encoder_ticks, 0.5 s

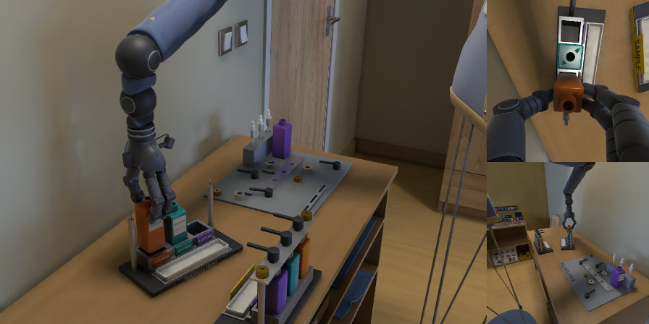R joints 90 19 -114 78 -67 6 19, 861 -84 165, -2 0 -100, -66 76 2, 41, tips 0 -32 176, 15 32 178, -15 32 178. Torso joints 885. Base. Camera 705 1090 841, -5 -90 -43, -100 5 1
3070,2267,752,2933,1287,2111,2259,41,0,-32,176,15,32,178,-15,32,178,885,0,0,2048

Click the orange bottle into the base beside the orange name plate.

3067,2269,751,2933,1290,2107,2257,26,0,1,162,15,6,169,-15,5,169,885,0,0,2048
